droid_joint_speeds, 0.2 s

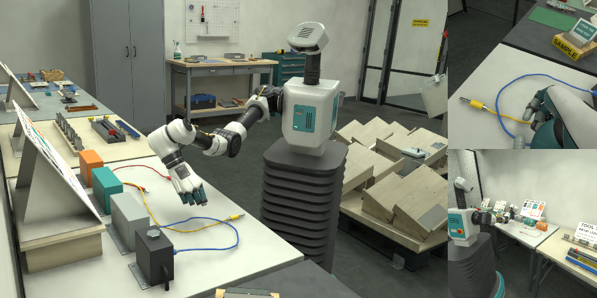R joints 70 8 53 43 -112 -34, 622 -185 73, -37 13 -92, 58 81 -12, 11, tips 18 28 106, 17 66 108, 6 43 74, -10 40 66, -21 39 60. Torso joints 263. Base. Camera 1589 324 612, -87 -39 -32, -42 91 3

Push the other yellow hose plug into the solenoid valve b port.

[-0.31, -0.10, 0.36, 0.47, 0.00, 0.31, 0.88, 0.000, 0.000, 0.000, 0.000, 0.000, 0.000, 0.000, 0.000, 0.000, 0.000, 0.000, 0.000, 0.000, 0.000, 0.000, 0.000, 0.000, 0.000, 0.00]
